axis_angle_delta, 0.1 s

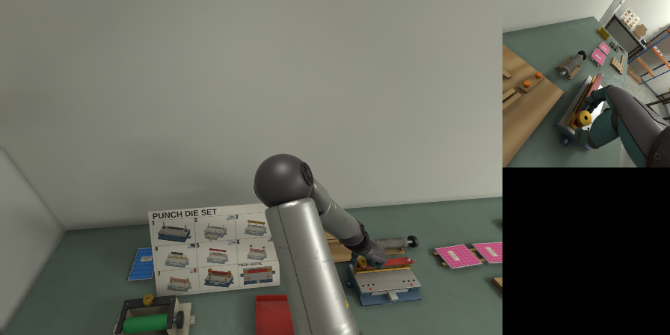R 434 -271 105, -1 1 -100, 9 -100 -1, 37, tips 16 21 124, 24 73 125, 6 74 125, -10 42 60, -22 40 55. Base. Camera 29 146 846, 79 -8 -61, -10 -100 0

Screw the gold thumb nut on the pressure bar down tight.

position: 0.1 0.1 0.2; rotation: 0.00 -0.01 1.00 32.5; gripper: 3.6; thumb: 0.0 0.0 0.0; index: -0.1 -0.1 0.1; middle: 0.0 -0.1 0.1; ring: 0.0 0.0 0.3; little: 0.1 -0.1 0.3
base: 0.0 0.0 0.0
